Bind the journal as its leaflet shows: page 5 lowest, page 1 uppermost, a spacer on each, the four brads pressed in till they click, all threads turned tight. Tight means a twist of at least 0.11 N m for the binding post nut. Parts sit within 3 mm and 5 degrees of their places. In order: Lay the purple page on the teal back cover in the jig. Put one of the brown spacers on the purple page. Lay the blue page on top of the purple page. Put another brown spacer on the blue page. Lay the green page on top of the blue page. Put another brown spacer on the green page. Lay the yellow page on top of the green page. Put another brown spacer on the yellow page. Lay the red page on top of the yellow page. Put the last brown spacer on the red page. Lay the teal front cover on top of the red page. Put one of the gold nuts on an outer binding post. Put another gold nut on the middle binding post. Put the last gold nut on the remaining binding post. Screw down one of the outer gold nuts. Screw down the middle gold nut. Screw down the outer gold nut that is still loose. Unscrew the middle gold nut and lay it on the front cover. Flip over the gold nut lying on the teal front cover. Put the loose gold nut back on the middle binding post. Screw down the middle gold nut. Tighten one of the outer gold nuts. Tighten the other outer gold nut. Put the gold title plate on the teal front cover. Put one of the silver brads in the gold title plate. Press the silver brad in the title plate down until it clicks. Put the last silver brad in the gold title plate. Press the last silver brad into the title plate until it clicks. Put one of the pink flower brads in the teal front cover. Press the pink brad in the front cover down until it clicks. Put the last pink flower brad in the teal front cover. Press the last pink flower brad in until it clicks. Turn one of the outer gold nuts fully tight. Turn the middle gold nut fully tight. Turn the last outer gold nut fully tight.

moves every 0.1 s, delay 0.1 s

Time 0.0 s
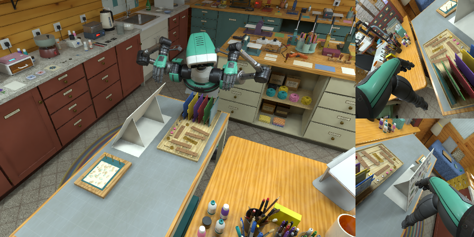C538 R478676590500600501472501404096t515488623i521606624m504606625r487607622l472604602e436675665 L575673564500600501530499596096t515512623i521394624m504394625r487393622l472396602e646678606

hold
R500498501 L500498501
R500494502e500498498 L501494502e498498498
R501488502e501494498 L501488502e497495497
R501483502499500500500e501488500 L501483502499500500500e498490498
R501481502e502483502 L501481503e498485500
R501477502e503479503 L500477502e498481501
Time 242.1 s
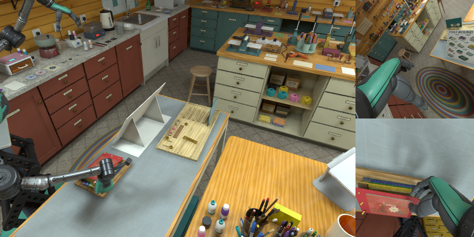C538 R412721422440545566521588458017t515531624i524562626m506563625r490540566l479539559e358656373 L349597581500600500417500444096t515512623i521394624m504394625r487393622l472396602e269611582

R513491485
R516474482
R517463482
R511471488
R504488496
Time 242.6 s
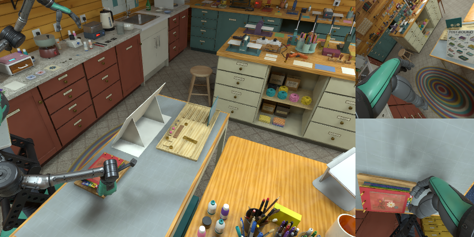C538 R420711413440546566521588458022t515528624i524565626m506565625r490540566l479539559e361653374 L349597581500600500417500444096t515512623i521394624m504394625r487393622l472396602e269611582

hold
hold
hold
B501500501
B504500503
B509499507
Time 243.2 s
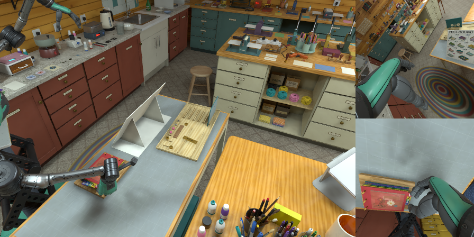C538 R420709412440546566521588458023t515528624i524565626m506565625r490540566l479539559e362651374 L349597581500600500417500444096t515512623i521394624m504394625r487393622l472396602e269611582

B514499512
B519498516
B524498520
B529498523
B532498527
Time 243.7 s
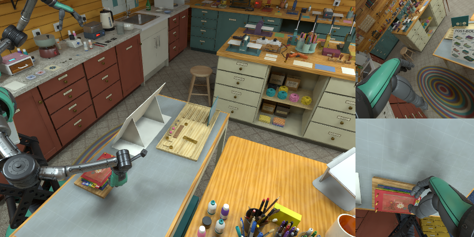C538 R430709424437545563523588459023t515528624i524565626m506565625r490540566l479539559e372651381 L350597589500600500420500440096t515512623i521394624m504394625r487393622l472396602e270611585

B536498530
B539497532
B542497534
B544497536
B546498539
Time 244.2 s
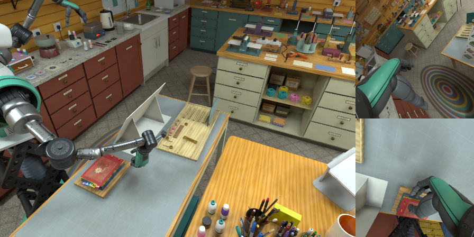C538 R450709451430546555528588462023t515528624i524565626m506565625r490540566l479539559e396651401 L352597607500600500427500431096t515512623i521394624m504394625r487393622l472396602e273611594

B547498540
B548498540
B548497540
B548497540
B548498540
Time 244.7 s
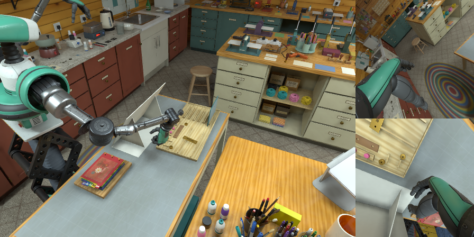C538 R470709488423546545533588466023t515528624i524565626m506565625r490540566l479539559e423651431 L352598629500600500437500422096t515512623i521394624m504394625r487393622l472396602e275611605

B547500540
B545501538
B542499535
R510507502 B539496531
R508505500500501500500 B534495528
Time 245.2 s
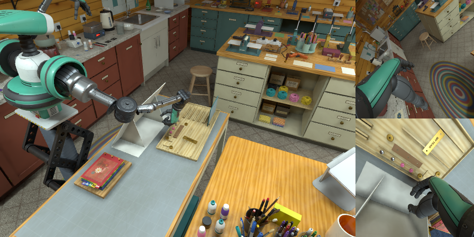C538 R482709527418546534537588471023t515528624i524565626m506565625r490540566l479539559e445653467 L348598651500600500448499414096t515512623i521394624m504394625r487393622l472396602e279610617

R506503499 B530496525
B527498521
B524499518
B520499514
R498500496 B514499511
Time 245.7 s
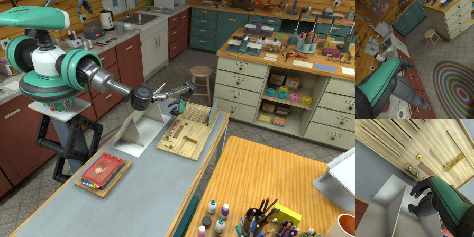C538 R491710551416546528539588473023t515528624i524565626m506565625r490540566l479539559e457653487 L346598664500600499455499411096t515512623i521394624m504394625r487393622l472396602e278610623

R497499495 B508499507
hold
hold
hold
hold
